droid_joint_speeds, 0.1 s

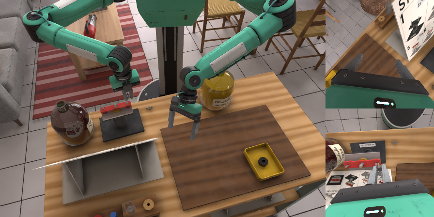R joints 91 46 -95 111 -92 86 -136, 545 -201 202, 0 0 -100, -36 93 0, 14. L joints 101 19 -115 89 -110 50 35, 723 13 199, 51 -18 -84, -66 -71 -25, 100. Torso joints 697. Base. Camera 1185 -40 975, -59 -2 -81, 2 100 -4

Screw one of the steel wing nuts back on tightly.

[0.00, 0.02, -0.01, -0.04, 0.00, 0.01, -0.18, 1.00, 0.00, 0.00, 0.00, 0.00, 0.00, 0.00, 0.00, 0.09, -0.001, 0.000, 0.000, 0.00]
